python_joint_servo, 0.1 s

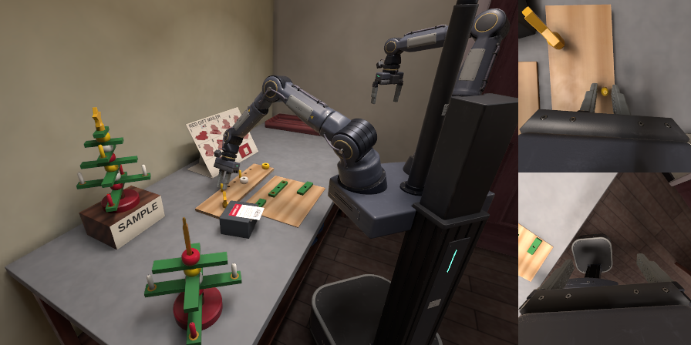R joints -10 11 9 98 -21 79 24, 407 -180 376, 0 0 -100, 0 -100 0, 110. L joints 23 59 -28 69 -23 47 -70, 428 589 43, -26 33 -91, 79 61 0, 24. Torso joints 576. Base. Camera -653 719 656, 86 -24 -45, -28 -96 -1
right.servo_j([-0.170, 0.197, 0.151, 1.704, -0.369, 1.371, 0.418])
right.gripper.move(0.110)
left.servo_j([0.397, 1.030, -0.497, 1.199, -0.410, 0.822, -1.228])
left.gripper.move(0.024)
torso.move(0.576)
base.move(0.000, 0.000, 0.000)

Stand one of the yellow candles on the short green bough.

left.gripper.move(0.000)
